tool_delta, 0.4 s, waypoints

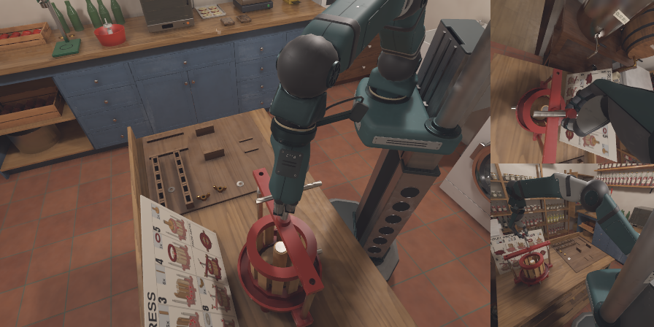R 59 402 314, 4 91 42, -30 41 -86, 13, tips 15 33 123, 22 63 125, 6 60 124. Base. Camera 774, -3 71 70, 100 5 0

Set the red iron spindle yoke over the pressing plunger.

R501498495500497498487t503518493i498483494m500493496 B500500500
